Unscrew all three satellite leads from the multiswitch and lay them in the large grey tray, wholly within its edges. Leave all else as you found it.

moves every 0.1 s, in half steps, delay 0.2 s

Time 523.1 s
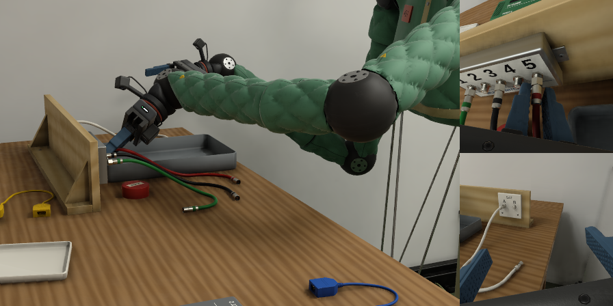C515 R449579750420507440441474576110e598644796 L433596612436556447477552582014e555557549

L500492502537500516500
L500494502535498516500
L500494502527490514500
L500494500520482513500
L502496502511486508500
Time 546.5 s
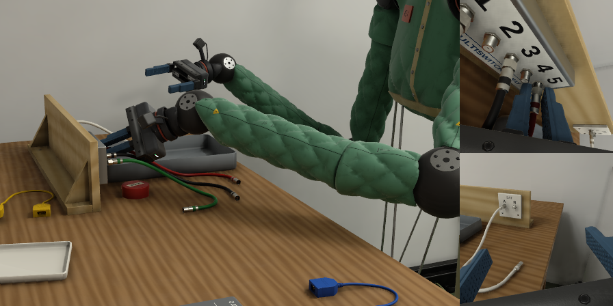C515 R450579750420507440441474576110e598644796 L432594614409540511475425561020e588586541

L509500503448500478500
L506498501420498469500
L506500499400498460500
L506496497391500455500
L506496497389500451500
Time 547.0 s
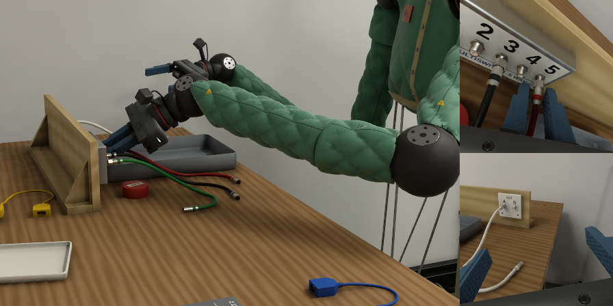C515 R450579750420507441441474576110e598644796 L434595614419557483463475590017e573573542

L503494493389498451500
L499492494391496451500
L495492493399496456500
L493492493415498463500
L497492494450498478500
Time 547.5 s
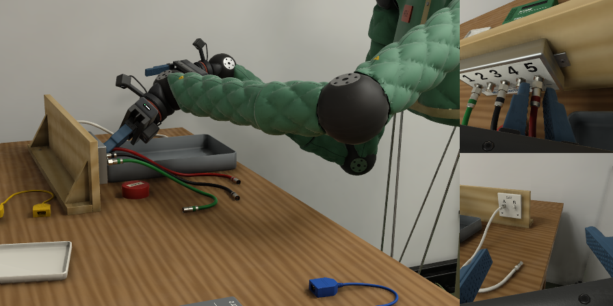C515 R449579750420507440441474576110e598644796 L433594613443541429474573563017e547555557

hold
hold
L502498500500500500500
L502498500502500500483
L500498502511500504500
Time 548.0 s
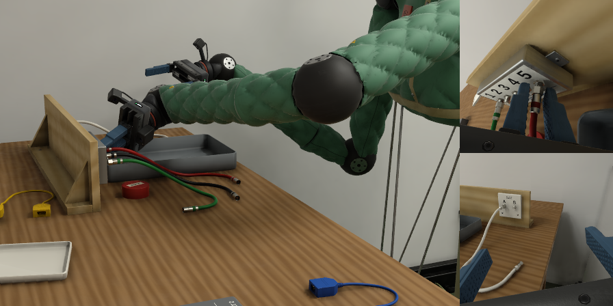C515 R450579750420507440441474576110e598644796 L433593612447529421481587545017e541551561

L502500502524500510500
L502502500552500522500
L502504502581500533500
L501504504598500543500
L501502504607500545500
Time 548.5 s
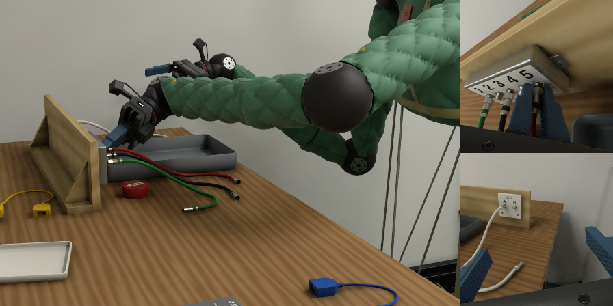C515 R450579750420507440441474576110e598644796 L433594612441547434470563572011e549557555

L501502506609500547500
L501500506609498547500
L501498506606496543500
L503496508602498540500
L505496507581498533500
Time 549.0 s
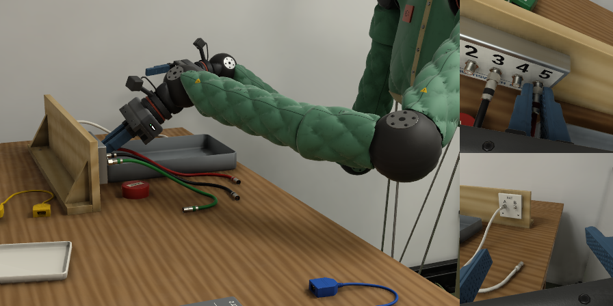C515 R450579749420507440441474576110e598644796 L432594614417556491465463586011e576575542

L507496507554498521500
L507496507528498510500
hold
L507498505502500500500
hold
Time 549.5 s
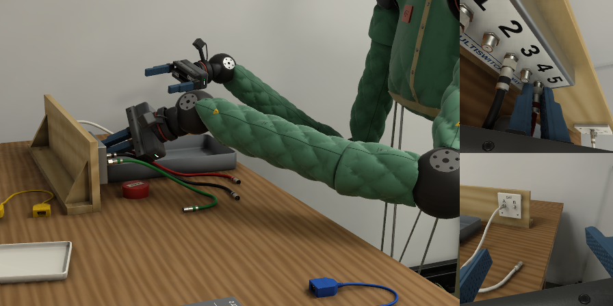C515 R449579750420507441441474576110e598644797 L432594614409539511475425561010e588587542

L502496502500500500500
hold
hold
hold
L502496502
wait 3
